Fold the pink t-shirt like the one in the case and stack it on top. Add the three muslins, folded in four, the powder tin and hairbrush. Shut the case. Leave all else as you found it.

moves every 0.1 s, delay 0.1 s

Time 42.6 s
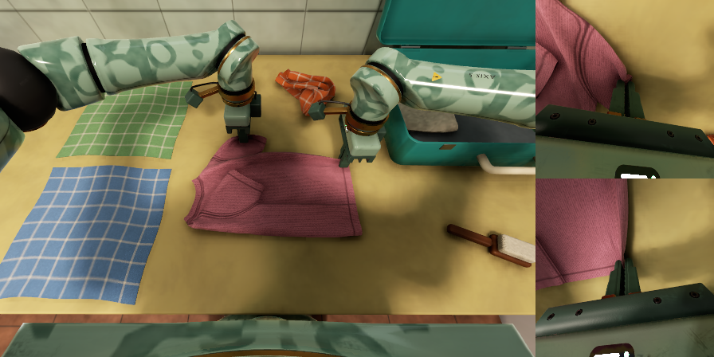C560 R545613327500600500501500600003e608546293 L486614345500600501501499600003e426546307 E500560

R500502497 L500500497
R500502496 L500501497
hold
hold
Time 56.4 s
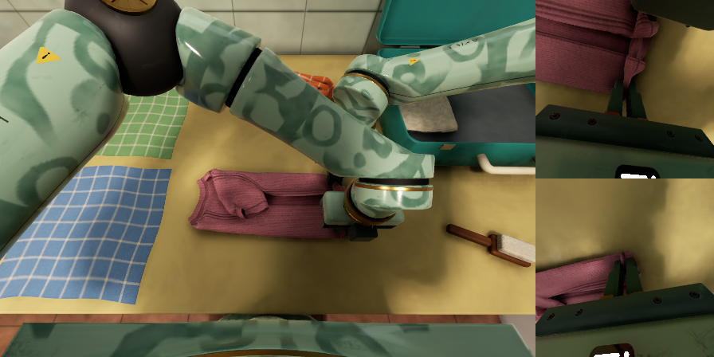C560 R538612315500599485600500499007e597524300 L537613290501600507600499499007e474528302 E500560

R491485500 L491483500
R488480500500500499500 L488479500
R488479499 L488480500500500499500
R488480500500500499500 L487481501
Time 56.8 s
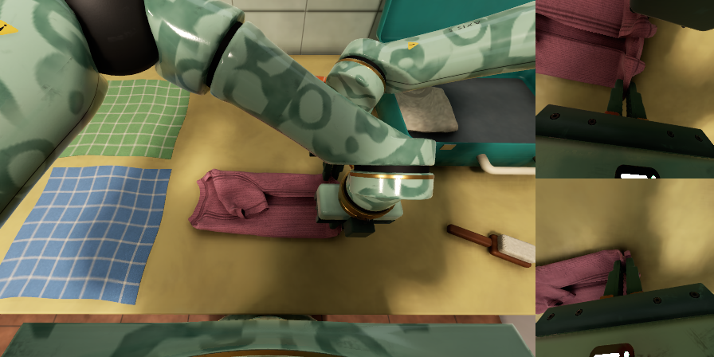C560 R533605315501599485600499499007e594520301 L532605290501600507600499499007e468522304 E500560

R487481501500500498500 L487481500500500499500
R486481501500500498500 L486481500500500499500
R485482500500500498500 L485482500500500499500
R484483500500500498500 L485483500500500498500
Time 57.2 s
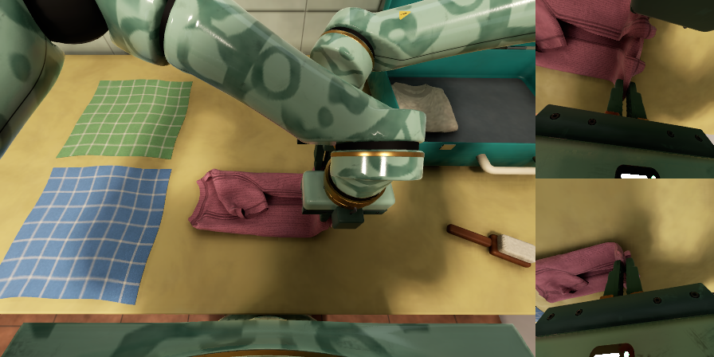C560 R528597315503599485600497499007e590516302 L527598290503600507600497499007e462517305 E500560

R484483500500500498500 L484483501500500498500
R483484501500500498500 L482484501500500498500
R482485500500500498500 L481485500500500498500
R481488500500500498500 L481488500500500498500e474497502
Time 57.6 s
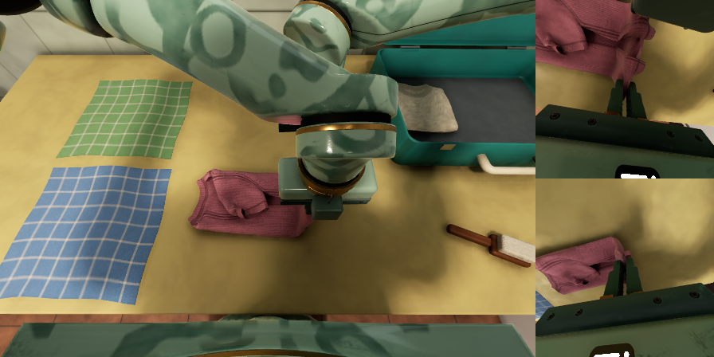C560 R520590316506599485600494499007e583512303 L519591290507599508600493499007e452512306 E500560

R480491501500500497500 L481491501499500498500e476500501
R479494501500500497500 L479494501499500498500
R478495500500500498500 L478496501500500498500
R478497500500500498500 L477497501500500498500
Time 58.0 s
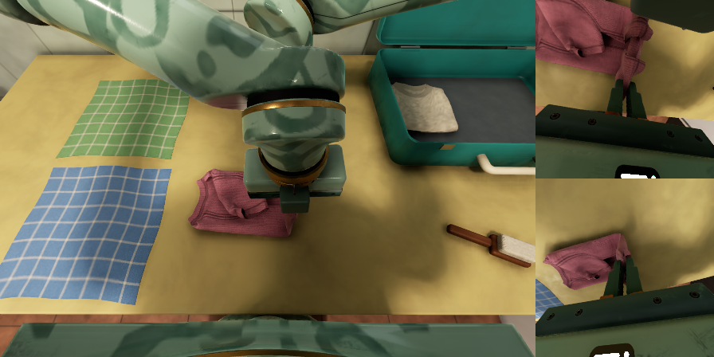C560 R510586316510598484599489499007e570510305 L509587291511599507599489499007e437511306 E500560

R478498501500500497500 L478498501500500498500
R477500501500500497500 L478500501500500497500
R478502500500500497500 L478502501500500497500
R479505500501500498500 L479505500500500498500
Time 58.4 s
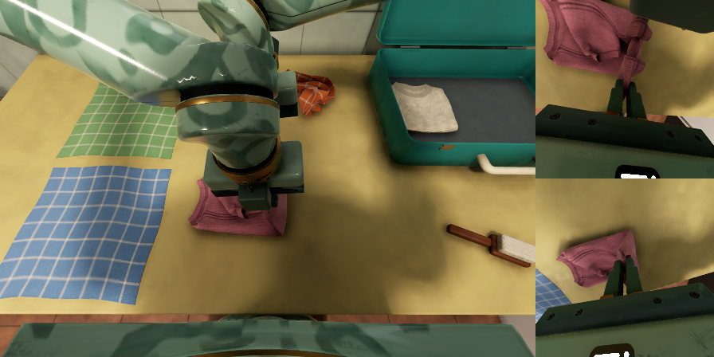C560 R501586316514598484599485499007e560510305 L501587291515599507599485499007e427511305 E500560

R480509501501500498500 L480509500500500498500
R481512501500500497500 L481512501500500497500
R481513500500500497500 L481513501500500497500
R481514500500500498500 L481514500500500498500
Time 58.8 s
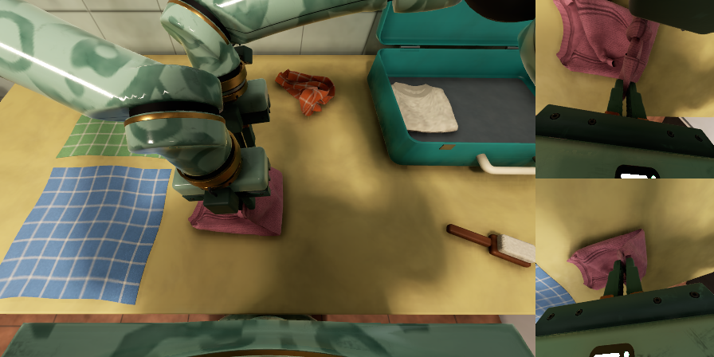C560 R491591317519597484598480499007e546515305 L491592292520598507598480499007e413516302 E500560

R483515500501499498500 L482515500500499498500
R484515500501499498500 L484515501500499498500
R484516500500500498500 L485516501500500498500
R486518500 L486517501
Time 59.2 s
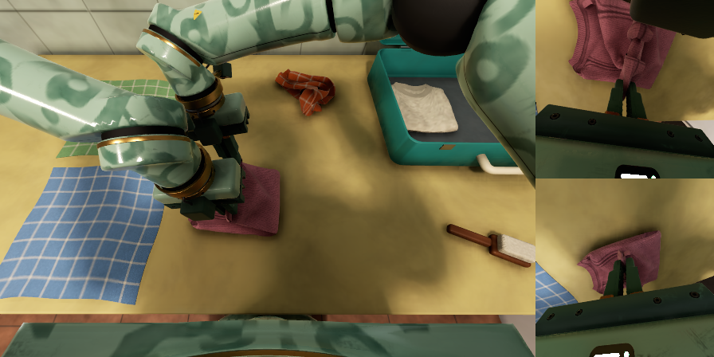C560 R484597317522596484597477499007e538519304 L484598292522597506597478499007e406520299 E500560

R488518501501500499500 L488518501501500499500
R490520501 L491520500
R492520499e492521499 L493519500500500499500
R496512499e498516501 L496512500
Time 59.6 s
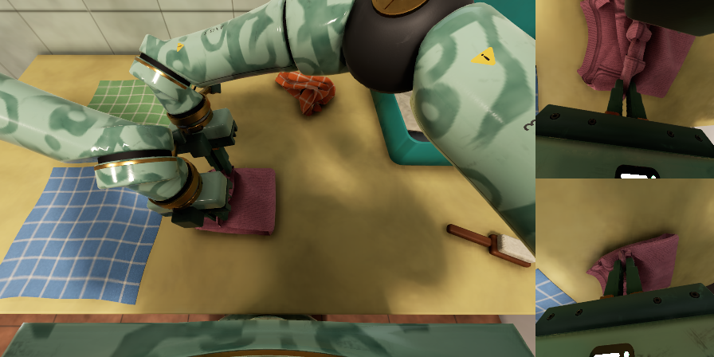C560 R479607317524596484597476499007e529529301 L479608292524597507597476499007e399527297 E500560

Re500506501
hold
hold
R496500500500500500511 L497499500500500500510
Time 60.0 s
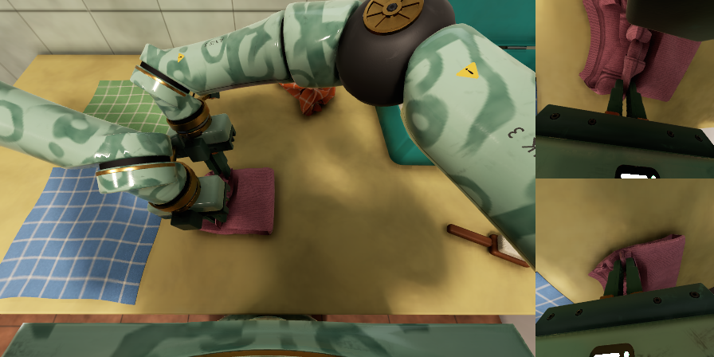C560 R479608317524596484597476499007e529531302 L478609292524597507597476499007e399528297 E500560

R493499500500500500528 L494498500500500500527
R493497499 L493497499
R494496499500500500508 L494496499500500500508
R496493500500500502500 L496494500500500501500
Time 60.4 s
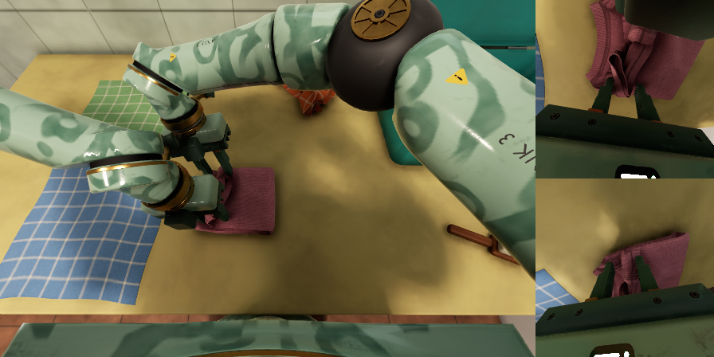C560 R476607317524596484597476499043e527531300 L476608292524597507597476499043e396527295 E500560

R498490500500500503500 L496491500500500502500
R500484500500500505500 L497486498500500503500
R499479500500500506503 L497480498500500504503
R500479500501500506500 L497478498500498505500
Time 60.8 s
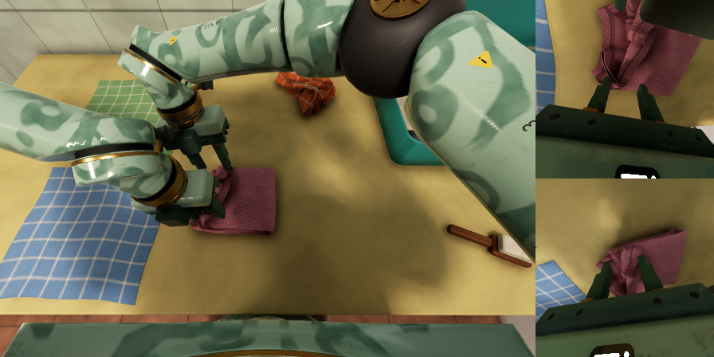C560 R475600318517597484598483499046e531526302 L474601292520598507598480499045e396521294 E500560

R502482500502500505500 L495478499499497505500
R507486499503500505500 L491479500498494505500
R513488496503500504500 L485479500497491505500
R521489494504500504500e535491508 L479479501497490505500
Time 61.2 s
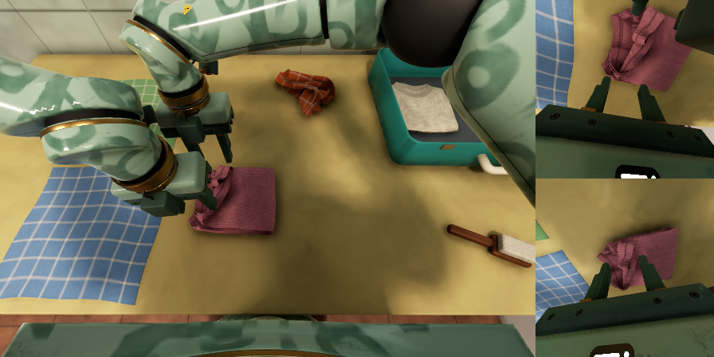C560 R478594317510599489599490499046e540521304 L469592292512599505599487509045e394514291 E500560

R528490492504500504503 L474479502497490505500
R535491491504499504500 L470478502497490505500
R540493489504499504500 L465478503497490505500
R545495488504500504500 L461477503497490506500
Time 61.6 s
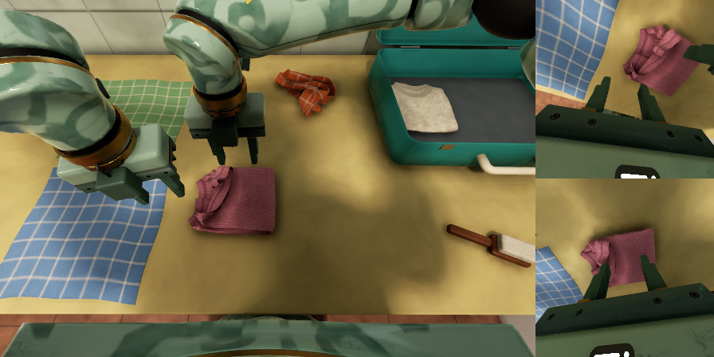C560 R490590314504600495600496499049e555518307 L458583293506600503597493523045e387510283 E500560

R545496487504500503500 L461478503497490505500
R529498491 L476487501498494503500e489497480
R510500497500500500500 L491496500e499496494
hold
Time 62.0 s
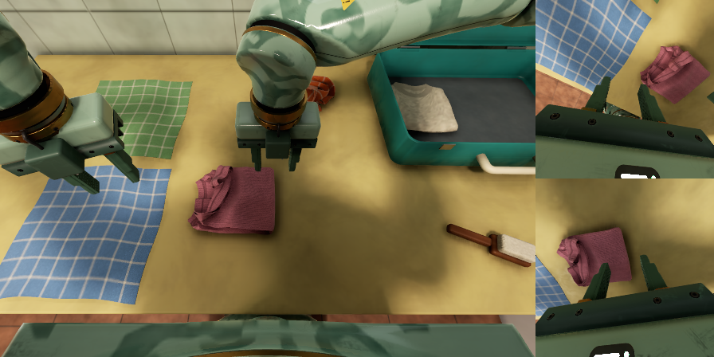C560 R505589310499600501600501499049e575515306 L446576294501600500594499533045e378509270 E500560

R500500500 L500500501500500501500
R500502498
R496513492 L500500499
R491526487500500500495
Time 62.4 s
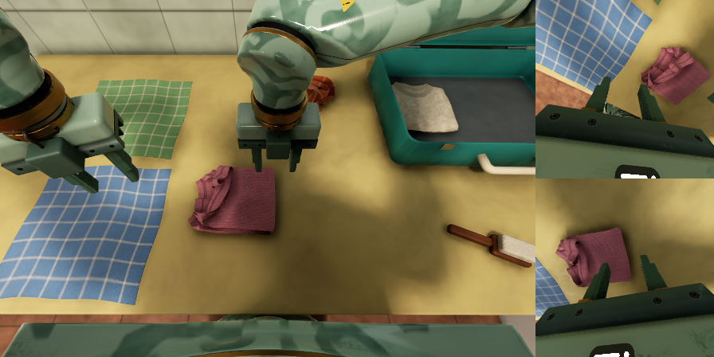C560 R504591309500600500600500499049e574516306 L445576294500600500594500533045e378508270 E500560

R491529487
R494526490
R497523494
R498520497
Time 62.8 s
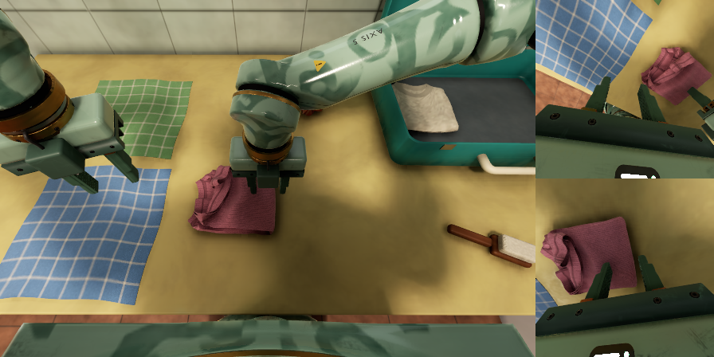C560 R501604304500600500600500499044e569524308 L445576294500600500594500533045e378508270 E500560

R499517499
R500514500
R500510499
R500508499
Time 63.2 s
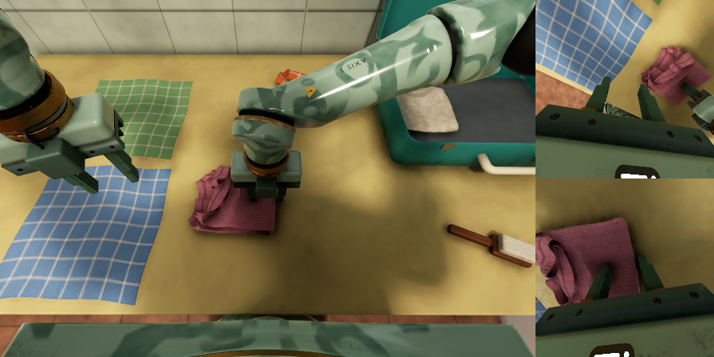C560 R501610304500600500600500499044e568528308 L445576294500600500594500533045e378508270 E500560

R500507500
R500505500
hold
hold
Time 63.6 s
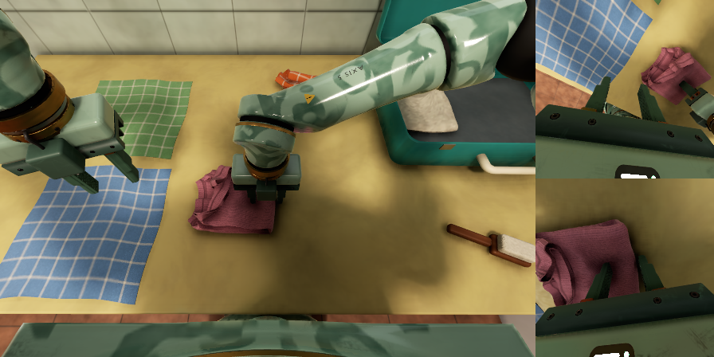C560 R501611305499600500600501499044e568529309 L445576294500600500594500533045e378508270 E500560

hold
R501502499
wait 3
R499502500500500499495
R499502500500500499490
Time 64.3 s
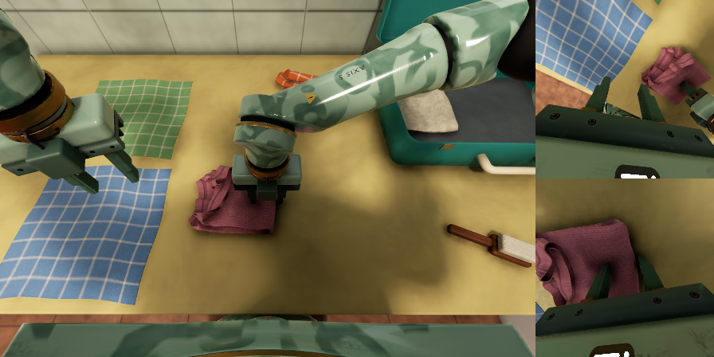C560 R501611304499600500600501499044e569529309 L445576294500600500594500533045e378508270 E500560

R498502500
R499502499500500499495
R498502499
R499503499500500499495
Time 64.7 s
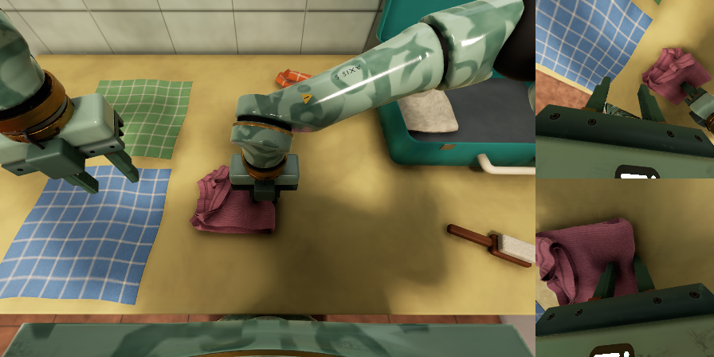C560 R500611304499600501600501499029e567529309 L445576294500600500594500533045e378508270 E500560

R499502499
R499502500499500499495
R498503500
R499503499500500500495
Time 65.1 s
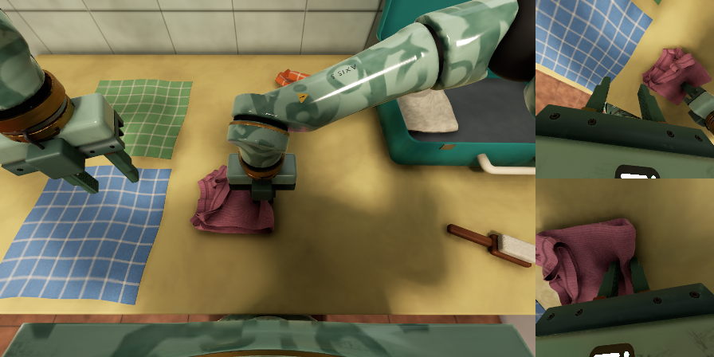C560 R499611304500600500600500499019e566529309 L445576294500600500594500533045e378508270 E500560

R498502499
R498502500500500499494
hold
R498503500500500500497
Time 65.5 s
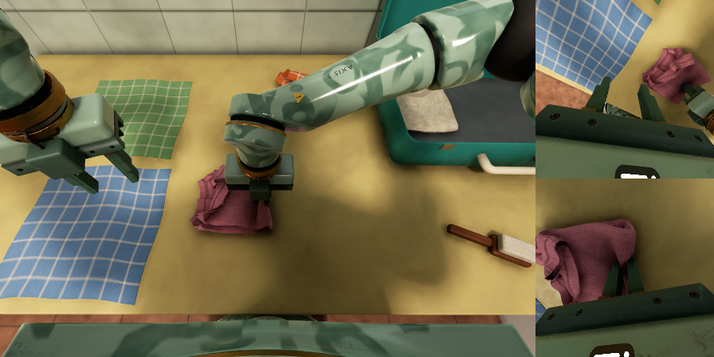C560 R498611304500600500600500499010e565529309 L445576294500600500594500533045e378508270 E500560

R498503499
R498503499
R498503499
R498503499
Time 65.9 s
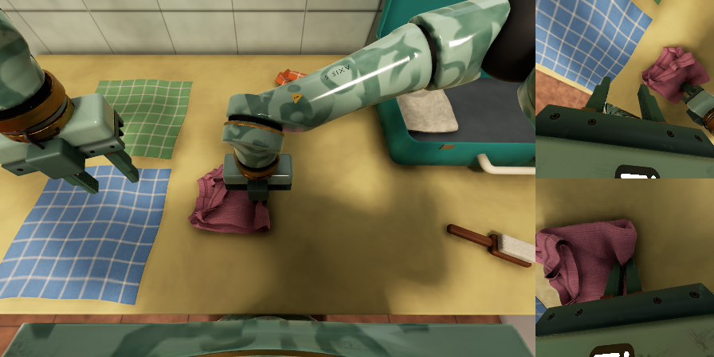C560 R498611304500600500600500499007e565530309 L445576294500600500594500533045e378508270 E500560

hold
hold
hold
R498498500
R497492500
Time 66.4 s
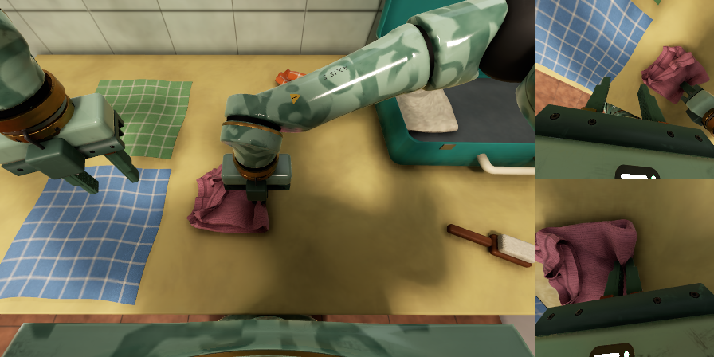C560 R497611304500600500600500499007e564529309 L445576294500600500594500533045e378508270 E500560

R496488500
R496486499
R496484499
R495483500
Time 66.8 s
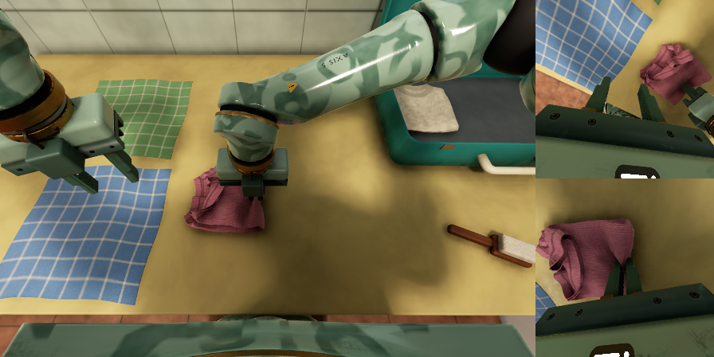C560 R496606304500600500600500499006e563526309 L445576294500600500594500533045e378508270 E500560

R493481500
R492480500
R491477500
R490474500
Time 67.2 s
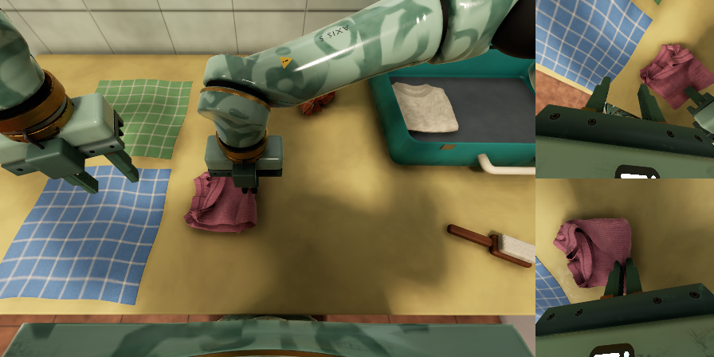C560 R492597304500600500600500499006e561521308 L445576294500600500594500533045e378508270 E500560

R489473500
R489472501
R490472501
R491473501
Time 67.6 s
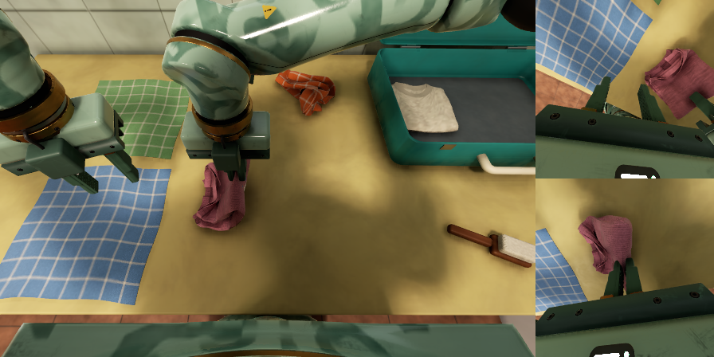C560 R488585305500600500600500499006e558514306 L445576294500600500594500533045e379508270 E500560

R495475501500498499500
R498476501500495500500
R503478502500491500500
R507479504500488500500
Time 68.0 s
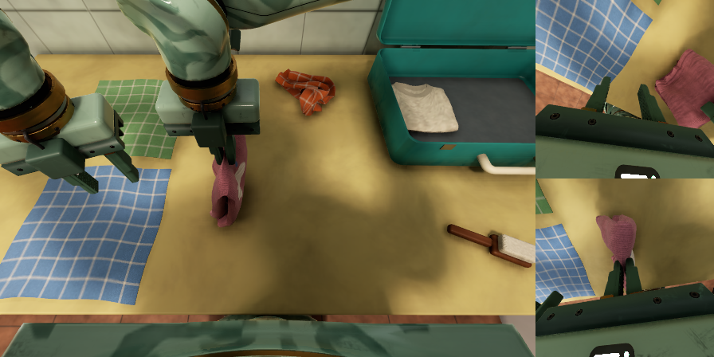C560 R486574305500600500600500505006e558507304 L445576294500600500594500533045e379508270 E500560

R510479505500487500500
R512479506500487500500
R515480506500487500500
R516481507500487500500
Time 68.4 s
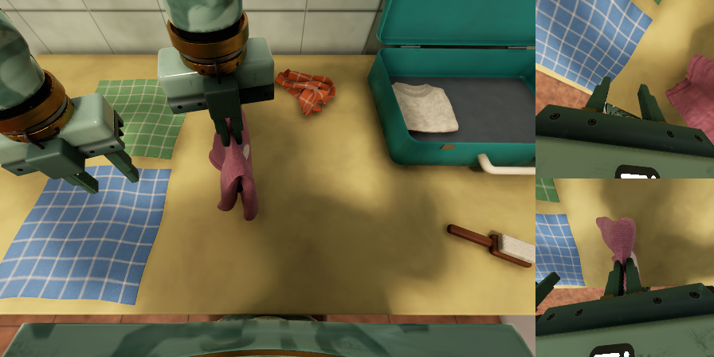C560 R490565308500600500597500524006e563502302 L445576294500600500594500533045e379508270 E500560

R517483508500487500500
R517486508500487500500
R517489508500487499500
R517490508500487499500
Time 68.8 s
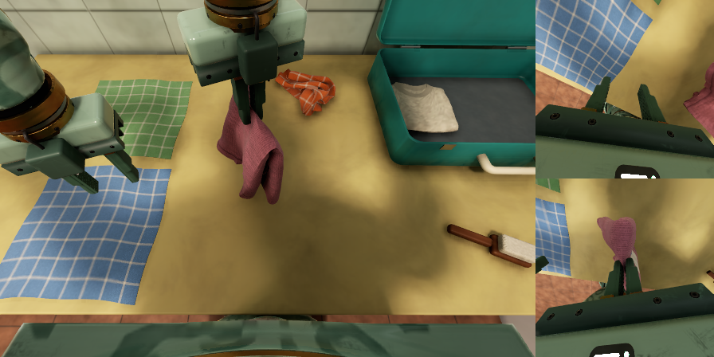C560 R498558311499600500590501544006e570498300 L445576294500600500594500533045e378508270 E500560

R516492507500487499500
R516493508501488499500
R516493508501488500500
R516494508501487500500
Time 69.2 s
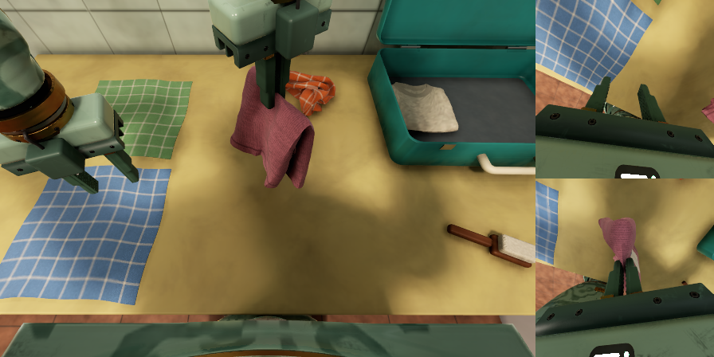C560 R505554315500600501580499561006e576496298 L445576294500600500594500533045e378508270 E500560

R516494509501487499500
R516494509501487499500
R517494509501487499500
R518495509501487499500
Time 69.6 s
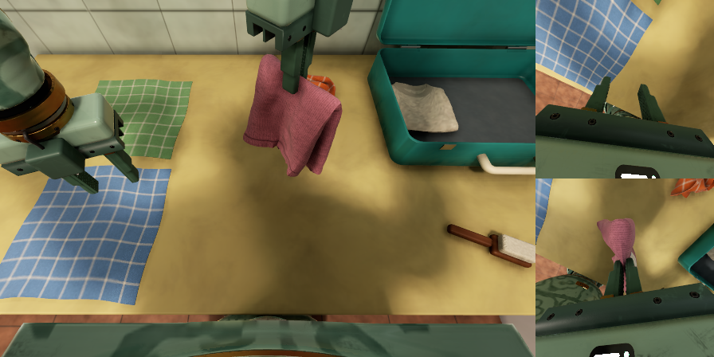C560 R512552319501600502567498574006e580495296 L445576294500600500594500533045e379508270 E500560

R518495510501487499500
R518495510501487499500
R518495510501487499500
R519496511501487500500
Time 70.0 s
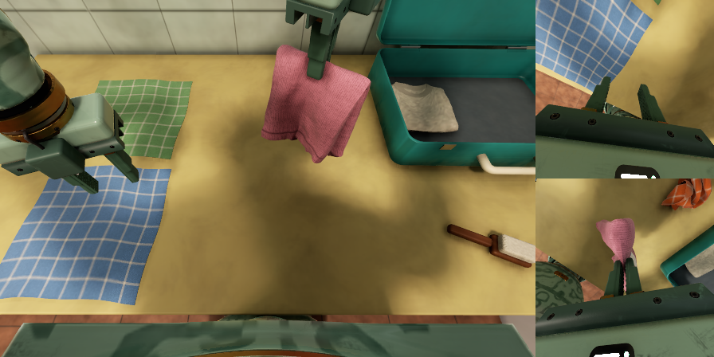C560 R521550324501600504549496587006e587494293 L445576294500600500594500533045e378508270 E500560

R519496511501487500500
R520496511501487499500
R520497511501487499500
R520497511501488499500
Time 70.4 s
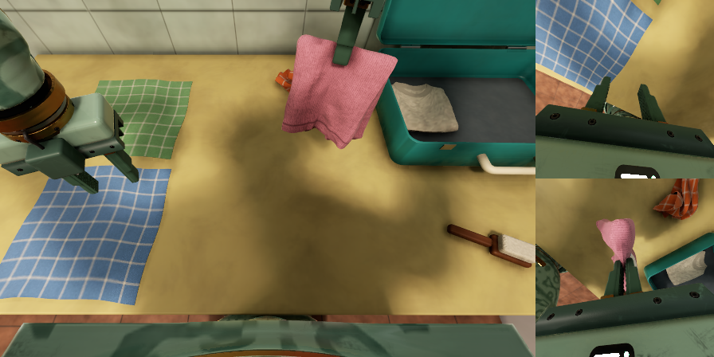C560 R530548329501600506530494595006e593494291 L445576294500600500594500533045e378508270 E500560

R520497512502487499500
R520498512501487499500
R521499512501487499500
R520499512501488500500
